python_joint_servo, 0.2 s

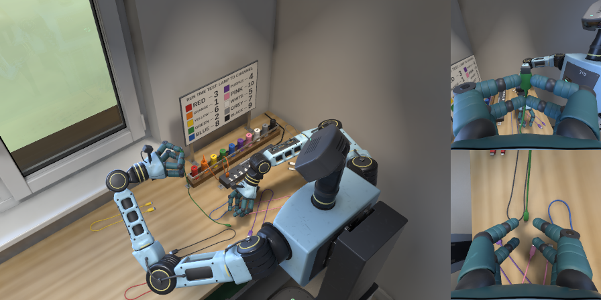R joints 75 37 -96 111 89 -48 79, 389 35 67, -5 58 -81, 98 -12 -16, 21, tips 18 -18 131, 19 18 131, -19 19 131, -19 -19 131. L joints 53 48 -12 88 146 -91 42, 435 206 466, -18 -98 0, -98 18 0, 10, tips 19 13 108, 19 -13 108, -19 -7 109, -19 7 109. Torso joints 677. Base. Camera -286 624 1294, 56 -44 -70, -64 -77 -2
right.servo_j([1.317, 0.640, -1.669, 1.929, 1.555, -0.832, 1.376])
right.gripper.move(0.021)
right.move_thumb(0.018, -0.018, 0.131)
right.move_index(0.019, 0.018, 0.131)
right.move_middle(-0.019, 0.019, 0.131)
right.move_ring(-0.019, -0.019, 0.131)
left.servo_j([0.922, 0.844, -0.212, 1.543, 2.554, -1.587, 0.737])
left.gripper.move(0.010)
left.move_thumb(0.019, 0.013, 0.108)
left.move_index(0.019, -0.013, 0.108)
left.move_middle(-0.019, -0.007, 0.109)
left.move_ring(-0.019, 0.007, 0.109)
torso.move(0.677)
base.move(0.000, 0.000, 0.000)

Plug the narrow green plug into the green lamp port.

right.servo_j([1.331, 0.391, -1.646, 1.669, 1.686, -0.983, 1.345])
right.move_thumb(0.018, -0.019, 0.131)
right.move_middle(-0.019, 0.020, 0.131)
right.move_ring(-0.019, -0.018, 0.131)
left.servo_j([0.920, 0.845, -0.211, 1.544, 2.554, -1.586, 0.736])
left.gripper.move(0.000)
left.move_thumb(0.019, 0.012, 0.108)
left.move_index(0.019, -0.010, 0.106)
left.move_middle(-0.019, -0.002, 0.106)
left.move_ring(-0.019, 0.002, 0.106)
